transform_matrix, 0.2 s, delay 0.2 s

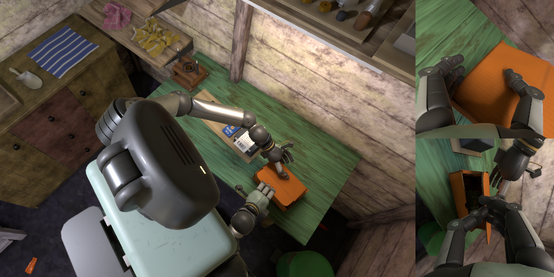R 404 -49 178, 78 25 -58, 59 5 81, 0, tips 0 -1 141, 23 -1 143, 0 6 147, -23 7 147. L 564 -25 106, 28 -70 -66, -69 -63 37, 75, tips 0 47 145, 23 -46 147, 0 -46 147, -23 -49 147. Base. Camera 83 -133 1212, 22 35 -91, 83 -56 -1
right matrix: -0.231 0.587 0.776 0.404 0.967 0.053 0.248 -0.049 0.104 0.808 -0.580 0.178; gripper: 0.000; thumb: 0.000 -0.001 0.141; index: 0.023 -0.001 0.143; middle: 0.000 0.006 0.147; ring: -0.023 0.007 0.147
left matrix: 0.674 -0.685 0.276 0.564 -0.352 -0.627 -0.695 -0.025 0.650 0.371 -0.664 0.106; gripper: 0.075; thumb: 0.000 0.047 0.145; index: 0.023 -0.046 0.147; middle: 0.000 -0.046 0.147; ring: -0.023 -0.049 0.147
base: 0.000 0.000 0.000

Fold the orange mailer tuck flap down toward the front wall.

right matrix: -0.090 0.591 0.802 0.411 0.996 0.051 0.074 -0.047 0.003 0.805 -0.593 0.136; thumb: 0.000 0.011 0.134; index: 0.023 -0.004 0.142; middle: 0.000 -0.007 0.141; ring: -0.023 -0.006 0.141
left matrix: 0.701 -0.670 0.244 0.563 -0.354 -0.624 -0.696 -0.024 0.619 0.402 -0.675 0.105; gripper: 0.077; thumb: 0.000 0.049 0.145; index: 0.023 -0.045 0.147; ring: -0.023 -0.045 0.147
